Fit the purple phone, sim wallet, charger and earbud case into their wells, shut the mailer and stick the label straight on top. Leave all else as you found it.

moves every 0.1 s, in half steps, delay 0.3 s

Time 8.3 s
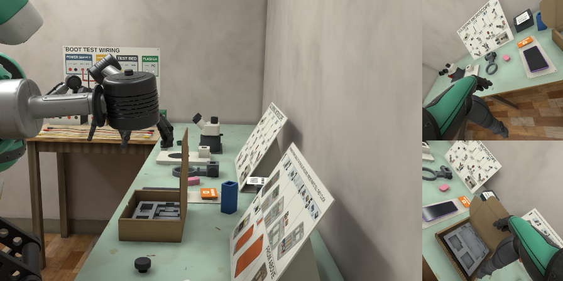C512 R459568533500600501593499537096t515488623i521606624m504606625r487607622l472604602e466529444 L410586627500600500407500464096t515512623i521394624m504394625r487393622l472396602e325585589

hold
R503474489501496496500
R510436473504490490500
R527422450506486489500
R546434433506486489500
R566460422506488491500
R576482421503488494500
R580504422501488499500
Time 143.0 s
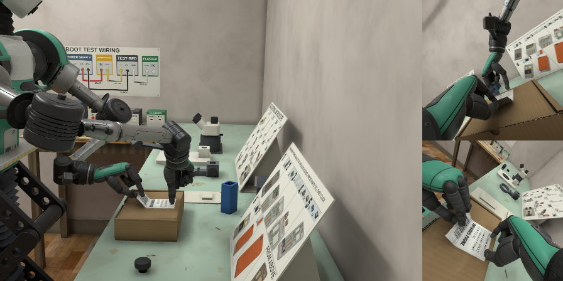C512 R477608538500600500502500600017t515524624i515569625m507544575r490540566l479539560e428541452 L454607539570571500430569482000t516459623i517450624m507455562r490457556l478458550e420565613

hold
Ri500502501
Rt501501500
Lt504484493i503514493
Ri499503500 Lt501494498i501505498
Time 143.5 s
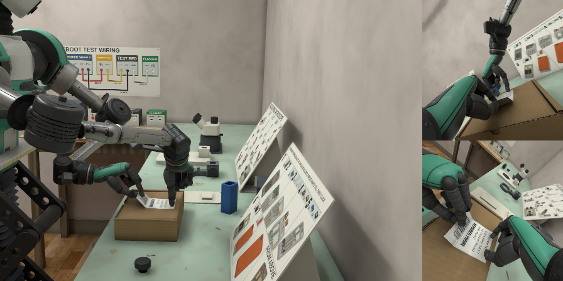C512 R477609539500600500502500600017t515524624i515568625m507544575r490540566l479539560e428542452 L454607539570571500430569482000t516459623i517450624m507455562r490457556l478458550e420565613

R499508497 Lt500501500i500499500
Lt500501500i500499500
Ri500503501 Lt501502500i500498500
Rt500499500 Lt501502500i500497500
Ri500504501 Lt500506500i499493500m500500502r500501501l500501501
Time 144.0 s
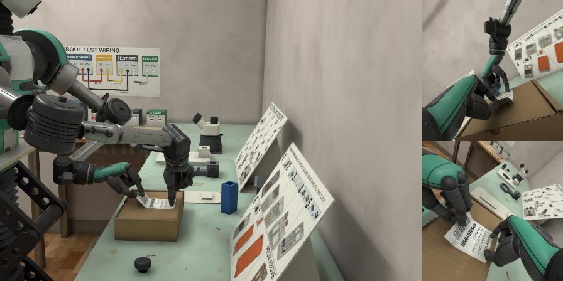C512 R477609539500600500502500600016t515525624i515568625m507544575r490540566l479539560e428542452 L454607539570571500430569482000t516460623i517449624m507455562r490457556l478458550e420565613

Ri499504501 Lt500508501i499492501r500501502l501503503
Lt500508501i499493501m500501507r500502506l500501504
Lt500507501m500503506r500501504l501502504
Ri499505501 Li499498501m500501507r500501507l501500505
Li499499500m499500505
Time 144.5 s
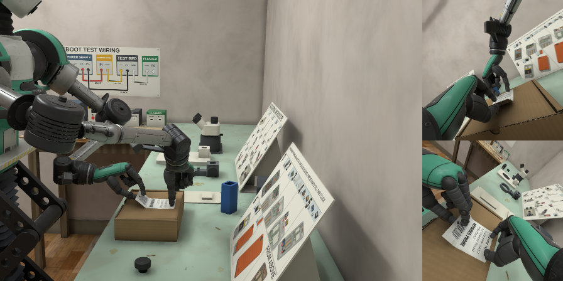C512 R478609539500600500502500600017t515524624i515568625m507544575r490540566l479539560e428542452 L454607539570571500430569482002t515466623i516443624m507455564r490458557l478459552e420565613

Ll501500503
Lm500500502r500500502l500500502
Lt501499500
Ri499506501 Lm500500501
Lt501498500
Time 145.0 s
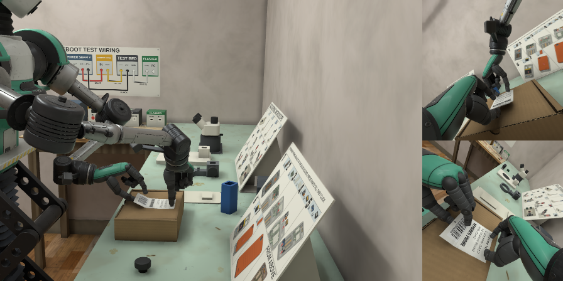C512 R478609539500600500502500600017t515524624i515568625m507544575r490540566l479539560e428542452 L454607539570571500430569482010t514473624i515438625m506457573r490459565l479461558e420565613

hold
L500500500t501498500
L498502499
L494502499e489512504
Ri499507501 L489502500t501499500e482518505
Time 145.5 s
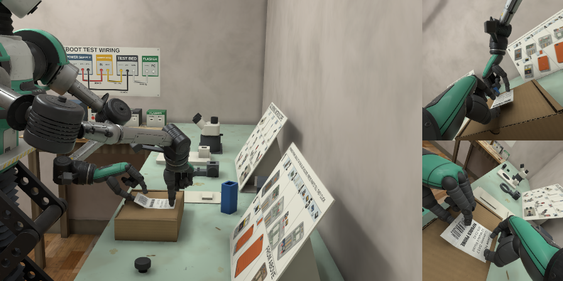C512 R477609539500600500502500600017t515524624i515568625m507544575r490540566l479539560e428542452 L454607539570571500430569482008t515471624i515438625m506457574r490459566l478461559e420565613

L485502500e482518507
L480500500t501500500e482516505
L477494503e483514510
L478480521501502503500t500499500e476508535
L487464540500506504500e466500564
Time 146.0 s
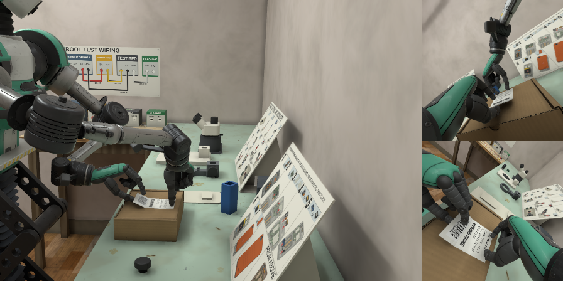C512 R478609539500600501501499600018t515524624i515570626m507544575r490540566l479539560e428542452 L452608539570571500430569482006t515469624i515438625m506457574r490459566l478461559e417568614

L525468554503510503500t499500500e464486585
L562480557506512502500t499500500e477466584
Ri499504500 L581488559506512501500e491448577
L580486563506512496500e493438571
L564480573506512492500e484436574
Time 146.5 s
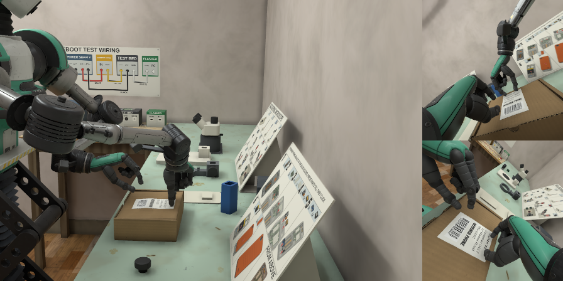C512 R477609539500600501502499600018t515524624i515570626m507544575r490540566l479539560e428542452 L452602547568573497427567486006t515469624i515438625m506457574r490459566l478461559e410569626

Rt500501500i500502501 L543474582507514488500
Rt500505499i501496499m500500498r500500499l500500499 L511468585506514481500
Rt500510498i501490498m500500497r500500497l500500497 L482462583505512474500
Rt500499500i500500501m499500500r500500501l501500500 L455462574505512469500
Rr500500501l500500501 L442466560502510470500
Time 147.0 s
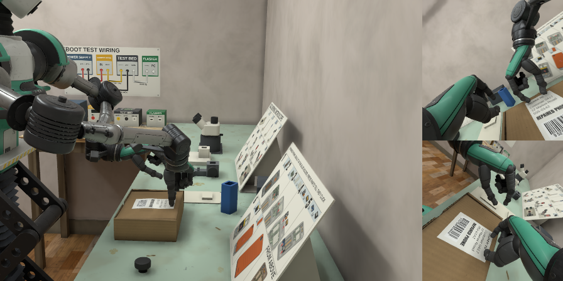C512 R478609539500600500502500600017t515524624i515570625m507544575r490540566l479539560e428542452 L468596565572569494431572499006t515469624i515438625m506457574r490459566l478461559e406554645

Ri499505501r500500502 L459480535502506481500
Ri499505501m500500501l500500501 L484494511
Ri499505501
L503502499498500499500
Ri499505501
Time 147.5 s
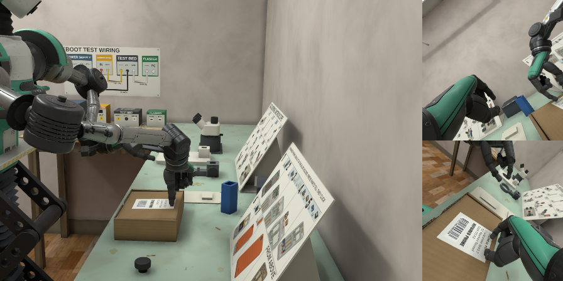C512 R477609539500600500502500600016t515525624i515567625m506544574r490540566l478539559e428542452 L458587580585552489448585507006t515469624i515438625m506457574r490459566l478461559e390543660

Ri499506501 L500500500
R498508499
R492510499i499507501
R483512499500500500500
R472512499
R463512499499498502500i500507500
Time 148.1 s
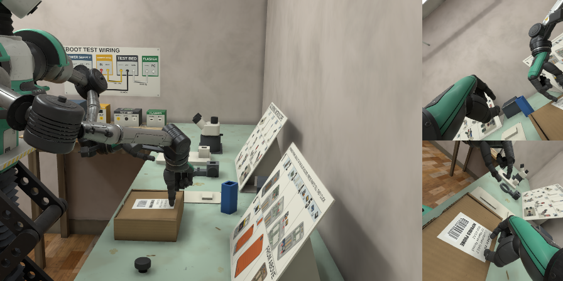C512 R477609539500600500502500600016t515524624i515567625m506544574r490540566l479539560e428542452 L458588580585552489448586506006t515469624i515438625m506457574r490459566l478461559e390543660

R457512499i500505500
R455512498
R452512499i501501501
R452510499t501499501i501499501
R451512498i501498501
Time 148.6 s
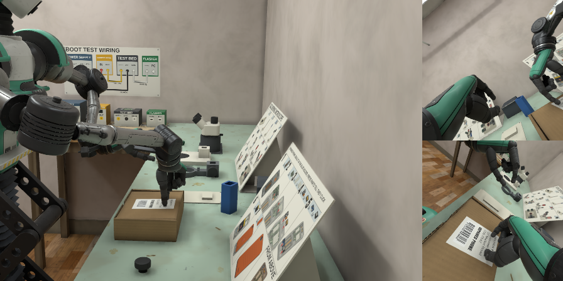C512 R472609539501600501501499600019t514525624i514573625m506544575r490540566l479539560e426542448 L458588580585552489448585506006t515469624i515438625m506457574r490459566l478461559e390543660

R453512497t501500501i501497500
R453512497i501496500
R456512496i501496499
R461512499t503499500i500496499
R468512497t504499500
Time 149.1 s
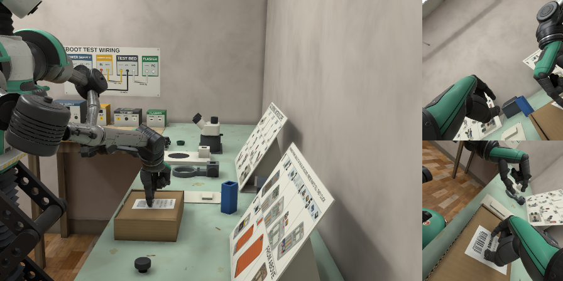C512 R461610539501600501501499600019t514524624i515573626m506544574r490540566l479539560e423541444 L458588580585552489448585506006t515469624i515438625m506457574r490459566l478461559e390543660

R473510497i500499500
R479510498t506499501
R486510498
hold
Rt505498500
